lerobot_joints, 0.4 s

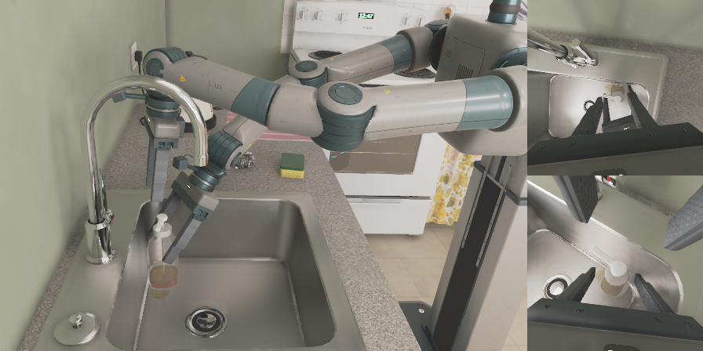R joints 77 -13 -103 38 -112 44 -141, 829 191 842, 52 25 -82, 44 -90 0, 91. L joints 84 15 -70 45 67 -94 43, 838 199 995, 12 4 -99, 27 -96 -1, 57. Torso joints 734. Camera 717 1076 1478, -11 -89 -45, -99 9 7
{"right_j1.pos": 77.2, "right_j2.pos": -12.9, "right_j3.pos": -103.0, "right_j4.pos": 38.4, "right_j5.pos": -112.2, "right_j6.pos": 43.9, "right_j7.pos": -141.4, "right_grip.pos": 71, "left_j1.pos": 83.8, "left_j2.pos": 14.6, "left_j3.pos": -69.8, "left_j4.pos": 45.3, "left_j5.pos": 66.9, "left_j6.pos": -93.5, "left_j7.pos": 43.4, "left_grip.pos": 45, "t1.pos": 733.9}

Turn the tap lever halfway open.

{"right_j1.pos": 78.5, "right_j2.pos": -11.2, "right_j3.pos": -103.5, "right_j4.pos": 43.0, "right_j5.pos": -113.3, "right_j6.pos": 45.2, "right_j7.pos": -138.2, "right_grip.pos": 71, "left_j1.pos": 84.5, "left_j2.pos": 21.5, "left_j3.pos": -71.3, "left_j4.pos": 63.2, "left_j5.pos": 56.7, "left_j6.pos": -88.8, "left_j7.pos": 55.0, "left_grip.pos": 44, "t1.pos": 734.0}
